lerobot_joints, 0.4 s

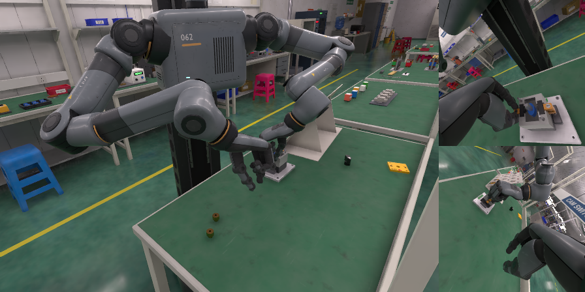R joints 22 47 -34 127 72 -66 -49, 467 -48 837, 29 13 -95, -19 98 8, 6, tips 17 31 124, 25 62 125, 6 44 75, -13 40 66. L joints 30 72 -57 137 97 -69 -74, 287 132 760, -1 -1 -100, 69 72 -2, 0, tips 17 -35 124, 24 -56 125, 6 -45 64, -14 -43 57. Torso joints 583. Base. Camera 845 -308 1163, -81 37 -46, 43 90 -5
{"right_j1.pos": 22.4, "right_j2.pos": 47.2, "right_j3.pos": -33.7, "right_j4.pos": 127.2, "right_j5.pos": 71.7, "right_j6.pos": -66.1, "right_j7.pos": -48.8, "right_grip.pos": 6, "right_thumb_x.pos": 17.2, "right_thumb_y.pos": 30.6, "right_thumb_z.pos": 123.9, "right_index_x.pos": 24.9, "right_index_y.pos": 62.2, "right_index_z.pos": 125.3, "right_middle_x.pos": 5.6, "right_middle_y.pos": 43.6, "right_middle_z.pos": 74.7, "right_ring_x.pos": -13.1, "right_ring_y.pos": 40.2, "right_ring_z.pos": 66.2, "left_j1.pos": 29.9, "left_j2.pos": 72.4, "left_j3.pos": -56.5, "left_j4.pos": 137.2, "left_j5.pos": 97.4, "left_j6.pos": -68.6, "left_j7.pos": -73.8, "left_grip.pos": 0, "left_thumb_x.pos": 16.5, "left_thumb_y.pos": -34.9, "left_thumb_z.pos": 123.6, "left_index_x.pos": 24.3, "left_index_y.pos": -56.3, "left_index_z.pos": 124.8, "left_middle_x.pos": 5.6, "left_middle_y.pos": -45.0, "left_middle_z.pos": 63.8, "left_ring_x.pos": -13.5, "left_ring_y.pos": -42.8, "left_ring_z.pos": 57.1, "t1.pos": 583.2, "forward.pos": 0.0, "left.pos": 0.0, "turn_left.pos": 0.0}

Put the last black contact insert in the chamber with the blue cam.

{"right_j1.pos": 22.4, "right_j2.pos": 47.1, "right_j3.pos": -33.7, "right_j4.pos": 127.2, "right_j5.pos": 71.7, "right_j6.pos": -66.1, "right_j7.pos": -48.8, "right_grip.pos": 6, "right_thumb_x.pos": 17.1, "right_thumb_y.pos": 30.6, "right_thumb_z.pos": 123.9, "right_index_x.pos": 24.7, "right_index_y.pos": 62.2, "right_index_z.pos": 125.3, "right_middle_x.pos": 5.6, "right_middle_y.pos": 43.6, "right_middle_z.pos": 74.2, "right_ring_x.pos": -13.2, "right_ring_y.pos": 40.2, "right_ring_z.pos": 66.3, "left_j1.pos": 29.7, "left_j2.pos": 72.1, "left_j3.pos": -56.8, "left_j4.pos": 137.1, "left_j5.pos": 97.0, "left_j6.pos": -68.4, "left_j7.pos": -73.8, "left_grip.pos": 0, "left_thumb_x.pos": 18.2, "left_thumb_y.pos": -40.9, "left_thumb_z.pos": 122.1, "left_index_x.pos": 23.3, "left_index_y.pos": -50.5, "left_index_z.pos": 122.9, "left_middle_x.pos": 5.6, "left_middle_y.pos": -45.1, "left_middle_z.pos": 63.8, "left_ring_x.pos": -13.5, "left_ring_y.pos": -42.9, "left_ring_z.pos": 57.1, "t1.pos": 583.2, "forward.pos": -0.1, "left.pos": 0.0, "turn_left.pos": 0.0}
